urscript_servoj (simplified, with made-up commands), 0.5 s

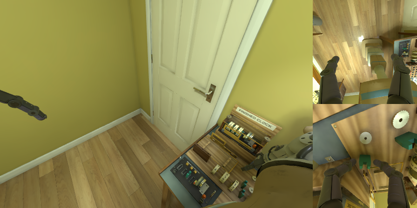R joints 38 86 -129 83 15 0 14, 104 -627 34, 24 -5 -97, 20 98 0, 42, tips 0 -29 146, 0 29 146. L joints 148 3 -134 80 -65 63 -112, 400 160 530, 0 0 -100, 0 -100 0, 126, tips 0 75 146, 0 -74 147. Torso joints 667. Base. Head -30 40. Camera 87 -46 738, 66 -38 -65, -50 -87 0
right: servoj([0.6649, 1.5012, -2.2601, 1.4543, 0.2632, 0.0004, 0.2515])
right: rq_move(171)
right: set_thumb([0.000, -0.029, 0.146])
right: set_index([0.000, 0.029, 0.146])
left: servoj([2.5878, 0.0484, -2.3367, 1.4041, -1.1348, 1.1035, -1.9513])
left: rq_move(0)
left: set_thumb([0.000, 0.075, 0.146])
left: set_index([0.000, -0.074, 0.147])
set_torso([0.667])
set_base([0.000, 0.000, 0.0000])
set_head([-0.5195, 0.7003])

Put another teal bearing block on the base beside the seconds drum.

right: servoj([0.6658, 1.5016, -2.2595, 1.4546, 0.2614, 0.0003, 0.2509])
right: rq_move(229)
right: set_thumb([0.000, -0.019, 0.146])
right: set_index([0.000, 0.021, 0.146])
left: servoj([2.5872, 0.0470, -2.3375, 1.4024, -1.1346, 1.1044, -1.9517])
set_base([0.000, 0.000, 0.0003])
set_head([-0.5176, 0.6998])
